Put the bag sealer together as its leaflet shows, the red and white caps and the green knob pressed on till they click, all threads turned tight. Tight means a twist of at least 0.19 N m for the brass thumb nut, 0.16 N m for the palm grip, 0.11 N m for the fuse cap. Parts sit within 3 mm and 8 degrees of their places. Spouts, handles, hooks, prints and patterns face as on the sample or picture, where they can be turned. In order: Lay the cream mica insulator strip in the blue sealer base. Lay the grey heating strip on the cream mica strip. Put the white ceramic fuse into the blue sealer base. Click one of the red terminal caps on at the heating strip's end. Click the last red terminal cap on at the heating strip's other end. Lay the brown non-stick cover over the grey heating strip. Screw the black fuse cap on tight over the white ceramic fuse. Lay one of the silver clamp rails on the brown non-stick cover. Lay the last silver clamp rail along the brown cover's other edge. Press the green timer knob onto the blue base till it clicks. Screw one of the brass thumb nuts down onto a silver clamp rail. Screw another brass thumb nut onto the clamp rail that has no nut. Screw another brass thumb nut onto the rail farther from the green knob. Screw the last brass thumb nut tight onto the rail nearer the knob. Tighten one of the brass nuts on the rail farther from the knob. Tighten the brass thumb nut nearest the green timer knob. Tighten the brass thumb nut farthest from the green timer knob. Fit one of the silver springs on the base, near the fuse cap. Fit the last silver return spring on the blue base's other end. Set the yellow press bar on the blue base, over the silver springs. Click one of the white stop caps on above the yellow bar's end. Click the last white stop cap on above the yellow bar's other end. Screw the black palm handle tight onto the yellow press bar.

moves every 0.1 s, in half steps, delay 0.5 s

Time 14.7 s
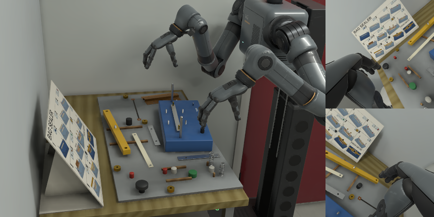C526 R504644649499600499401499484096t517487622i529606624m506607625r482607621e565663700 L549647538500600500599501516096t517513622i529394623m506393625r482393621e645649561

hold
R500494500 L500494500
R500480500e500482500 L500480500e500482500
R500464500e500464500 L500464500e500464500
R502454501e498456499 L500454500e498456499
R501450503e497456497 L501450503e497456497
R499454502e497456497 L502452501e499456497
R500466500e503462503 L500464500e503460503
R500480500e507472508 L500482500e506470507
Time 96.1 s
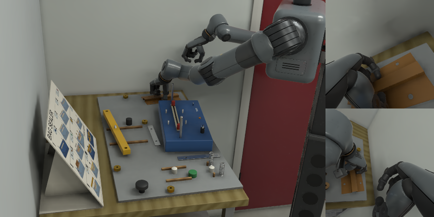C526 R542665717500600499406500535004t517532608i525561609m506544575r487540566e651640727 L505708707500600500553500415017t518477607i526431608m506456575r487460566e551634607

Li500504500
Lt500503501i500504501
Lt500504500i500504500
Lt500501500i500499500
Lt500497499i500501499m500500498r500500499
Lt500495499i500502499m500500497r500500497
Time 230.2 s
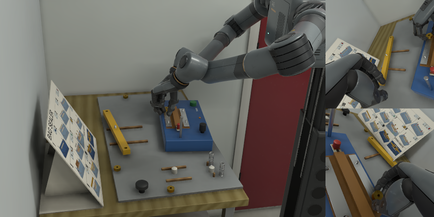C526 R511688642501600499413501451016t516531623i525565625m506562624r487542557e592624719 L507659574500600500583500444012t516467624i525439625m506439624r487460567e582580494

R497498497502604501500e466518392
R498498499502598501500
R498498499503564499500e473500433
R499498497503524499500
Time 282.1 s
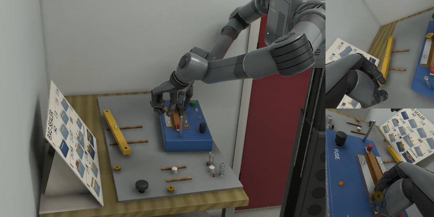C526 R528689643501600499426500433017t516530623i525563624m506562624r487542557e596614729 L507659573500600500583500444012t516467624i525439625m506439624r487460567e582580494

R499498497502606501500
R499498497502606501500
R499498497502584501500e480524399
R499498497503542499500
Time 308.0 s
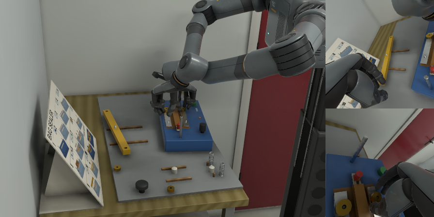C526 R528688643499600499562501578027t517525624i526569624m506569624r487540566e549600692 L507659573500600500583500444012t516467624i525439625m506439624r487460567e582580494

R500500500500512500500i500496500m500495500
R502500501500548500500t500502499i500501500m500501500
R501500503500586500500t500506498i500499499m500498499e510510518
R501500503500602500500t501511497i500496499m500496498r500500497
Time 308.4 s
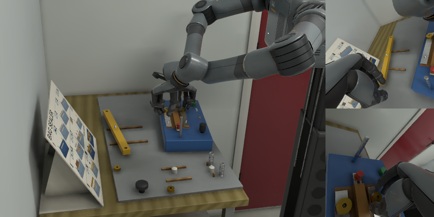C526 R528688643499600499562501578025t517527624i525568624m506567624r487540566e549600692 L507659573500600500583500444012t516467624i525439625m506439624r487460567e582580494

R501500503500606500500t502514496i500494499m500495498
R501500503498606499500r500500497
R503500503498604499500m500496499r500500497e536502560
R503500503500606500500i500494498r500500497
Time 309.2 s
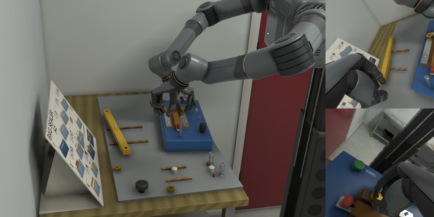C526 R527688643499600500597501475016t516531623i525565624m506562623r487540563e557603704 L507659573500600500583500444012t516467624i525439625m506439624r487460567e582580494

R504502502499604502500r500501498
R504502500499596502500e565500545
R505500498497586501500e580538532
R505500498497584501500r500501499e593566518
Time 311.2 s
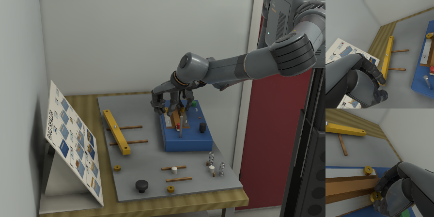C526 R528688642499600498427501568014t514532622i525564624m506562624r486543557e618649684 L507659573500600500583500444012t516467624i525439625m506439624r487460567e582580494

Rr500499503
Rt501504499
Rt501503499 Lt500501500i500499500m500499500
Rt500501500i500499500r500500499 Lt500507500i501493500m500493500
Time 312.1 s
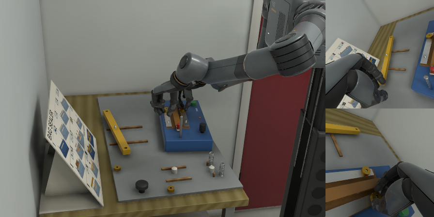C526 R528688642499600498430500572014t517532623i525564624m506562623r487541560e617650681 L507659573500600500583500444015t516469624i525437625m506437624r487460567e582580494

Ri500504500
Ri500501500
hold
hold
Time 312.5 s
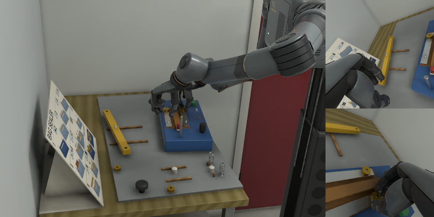C526 R528688642499600499430500572018t517530623i525566624m506563623r487542560e617650681 L507659573500600500583500444034t516478624i526428625m506428624r487460567e582580494

R497490501 L491504496
R497474501 L478510490
R498454510500494500500t499499500m500501501r500499503 L461520480
R494436524500484500500t499498500r500499504 L444530473500498500500
R489432543500476500500m500502501r500499505 L433540468
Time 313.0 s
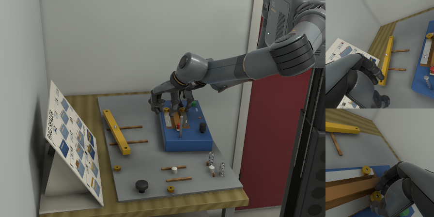C526 R528688643500600500430500572024t518527623i525568624m506567623r487542560e617650681 L507659573500600500583500444034t516478624i526428625m506428624r487460567e582580494

R484434559500470500500r500499504e497486560 L428544465499498502500
R481438571500466500500r500499503e499480570 L425546466499498502500
R480444574500464500500e504474568 L427550467
R479450576500464500500e510472566 L432554467499498502500
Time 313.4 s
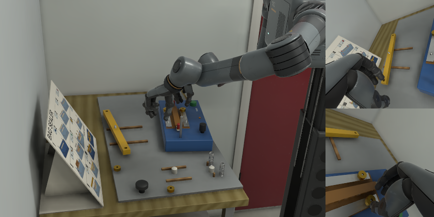C526 R527678645499600500426500568025t518526623i525568624m506567624r487541562e616650683 L499663569500600500583500445034t516478624i526428625m506428624r487460567e578582497

R477454580500464500500e510468564 L434558466
R478462582500464500500e514464561 L442566469499498502500
R476468586500464500500 L448570474
R477478589500462500500 L464564482500498500500
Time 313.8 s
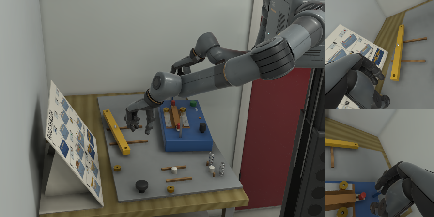C526 R523665660499600500412500547027t517525623i525568624m506569624r487540566e617645697 L483674562500600500584500446034t516478624i526428625m506428624r487460567e570586503

R476490586500462500500 L482550492
R484510565500472500500 L495530496
R492524538499484502500 L500512496
R497522516501492503500
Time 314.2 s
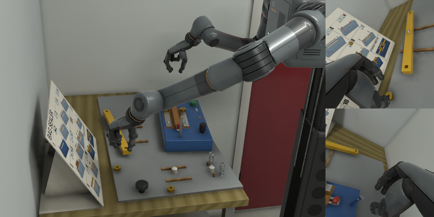C526 R519657675500600500403500524027t517525623i525568624m506569624r487540566e619640707 L471686556500600500585500447034t516478624i526428625m506428624r487460567e563591511

L501500498
hold
hold
L499516502
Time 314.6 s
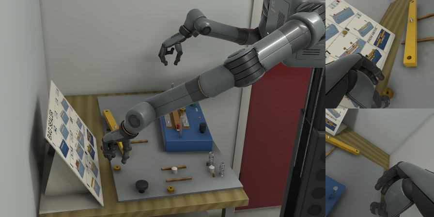C526 R515657692500600499400500500027t517525623i525568624m506569624r487540566e622632717 L467695554500600500585500447034t516478624i526428625m506428624r487460567e559599520

L500530500
L500534500
L498528499
L500520500
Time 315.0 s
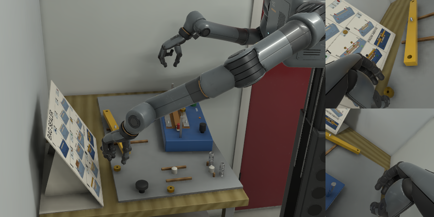C526 R514659693499600500400499498027t517525623i525568624m506569624r487540566e624632718 L467695554500600500585500447034t516478624i526428625m506428624r487460567e559599520

L501512498
L500504500
hold
hold
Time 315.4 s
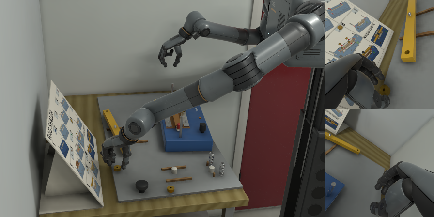C526 R514659693499600500400499498027t517525623i525568624m506569624r487540566e624632718 L467701554500600500585500447034t516478624i526428625m506428624r487460567e559603523

Lt500496500i500504500m500503500
Lt500494500i499506500m500505500
hold
Lt500495500i499506500m500505500
Lt500496500i499506500m500505500
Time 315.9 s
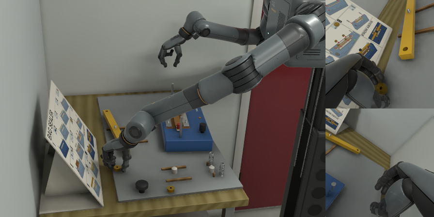C526 R514659693499600500400499498027t517525623i525568624m506569624r487540566e624632718 L467703554500600500585500447034t516478624i526428625m506428624r487460567e559605525

Lt500496500i499506500m500505500
Lt501500500i500501500m500505500
Lm500505500
Lt501495499i500504499m500501500
Lt500490497i499507498m500501498r500500498
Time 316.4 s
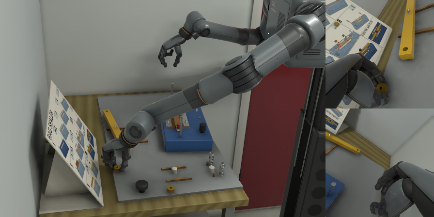C526 R514659693499600500400499498027t517525623i525568624m506569624r487540566e624632718 L467703554500600500585500447023t516473624i525434625m506433624r487460567e559605525

Lt500489497r500500497
Lt500489497m500503498
Lt501490498i499507498m500504499r500500497
L500500500r500500497
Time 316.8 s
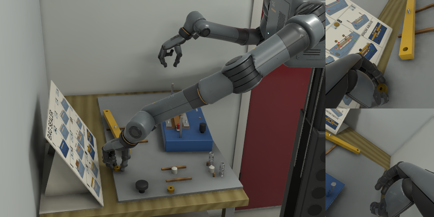C526 R514659693499600500400499498027t517525623i525568624m506569624r487540566e624632718 L467703554500600500585500447019t517473624i525436625m506438625r487460567e559605525

Lt502490498
Lt502489497r500500497
L500498500m500504498
L501486503500502500500r500500497
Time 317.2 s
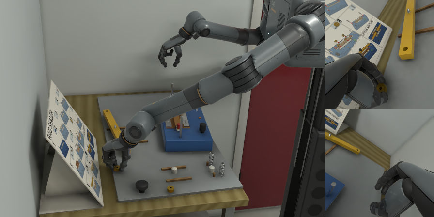C526 R514659693499600500400499498027t517525623i525568624m506569624r487540566e624632718 L467703554500600500585500447017t516470623i525438625m506437624r487460564e559605525

L506470507499508502500t501489497i499508498m500505498r500499497e496470480
L519456526497524501500t501488497e502464470
R502500501 L534450546498540499500e507474470
L546454563501552498500r500499499e508484477
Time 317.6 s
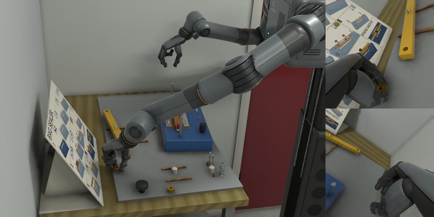C526 R514659693499600500400499498027t517525623i525568624m506569624r487540566e624632718 L467703554500600500585500447016t516471624i525438625m506438624r487460561e559605525

L553462572501560498500t502486496i499509497r500498499e506492487
L555470578501562498500e501500498
L554472579501562498500e497502507
L556476580501562498500e491504516
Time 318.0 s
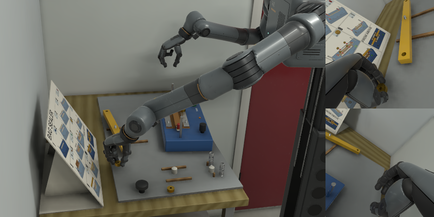C526 R514659693499600500400499498027t517525623i525568624m506569624r487540566e624632718 L469696558499600499578500437016t516470623i525438625m506438624r487459557e559599519

L558480581500562500500e486504520
L557482583500562500500e482504529
L558482581501562498500e479506537
L558484581501562498500e478506543
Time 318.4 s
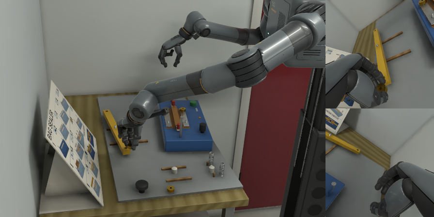C526 R514659693499600500400499498027t517525623i525568624m506569624r487540566e624632718 L479689571499600499548499413016t516470623i525438625m506438624r486457556e560598518

L556488580501560498500e478506549
L556490580501560498500e476506557
L556494576500558500500e478508558
L546498563500546500500e483508552
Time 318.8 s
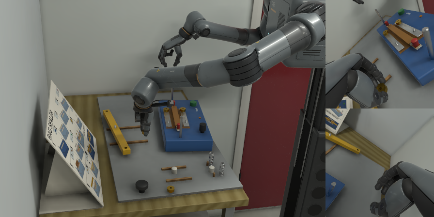C526 R514659693499600500400499498027t517525623i525568624m506569624r487540566e624632718 L492685589498600499503499400016t516470623i525438625m506438624r486457556e558598522

L534502546498534499500e488506545
L516502523498518499500e491500529
Le499500508
hold
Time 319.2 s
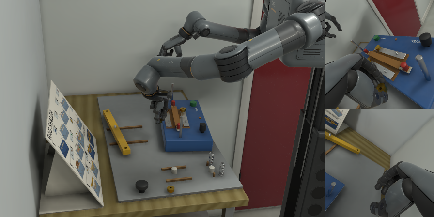C526 R514659693499600500400499498027t517525623i525568624m506569624r487540566e624632718 L505682607498600500458499409016t516470623i525438625m506438624r486457556e553600532

hold
hold
hold
L502506501501500498500
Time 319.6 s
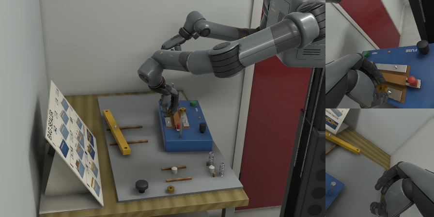C526 R514659693499600500400499498027t517525623i525568624m506569624r487540566e624632718 L512682617498600499435498424016t516470623i525438625m506438624r486457556e550601542

L504514502502500496500
L502516501
L500514500
L500512500
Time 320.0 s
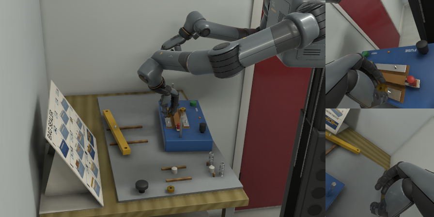C526 R514659693499600500400499498027t517525623i525568624m506569624r487540566e624632718 L512682617498600499435499424016t516470623i525438625m506438624r486457556e550601542

L502508501
L501506498
L500508500
L500506500
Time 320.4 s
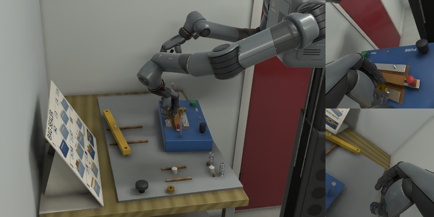C526 R514659693499600500400499498027t517525623i525568624m506569624r487540566e624632718 L512685617500600500435500424016t516470623i525438625m506438624r486457556e550603543

hold
hold
L502502501499504502500
L503504499501514503500
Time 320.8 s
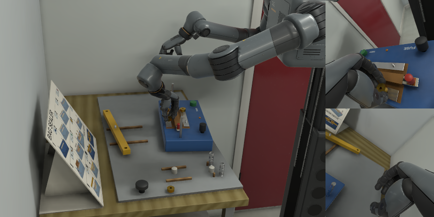C526 R514659693499600500400499498027t517525623i525568624m506569624r487540566e624632718 L512687617500600500435500424016t516470623i525438625m506438624r486457556e551604544

L501504498501550503500
L500504500499582502500
L500502500498578499500e491492593
L500502500498558499500
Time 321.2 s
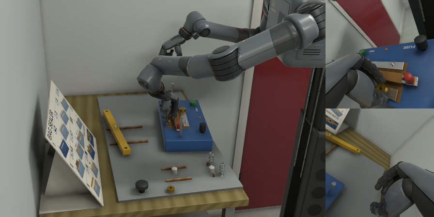C526 R514659693499600500400499498027t517525623i525568624m506569624r487540566e624632718 L512688617500600500435500424016t516470623i525438625m506438624r486457556e551604544

L500502500500532500500
L501502498500512500500
hold
hold
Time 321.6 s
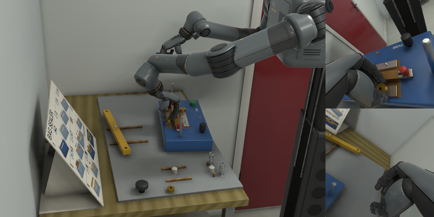C526 R514659693499600500400499498027t517525623i525568624m506569624r487540566e624632718 L512688617498600501413499451016t516470623i525439625m506438624r486457556e550605554

L499498502t501490497i500506498m500503499
L499496502499496502500t500497499i500502499m500501499
L499496502499494502500t500501500i500499500m500499500
L499496502500488500500t500501500m500499500
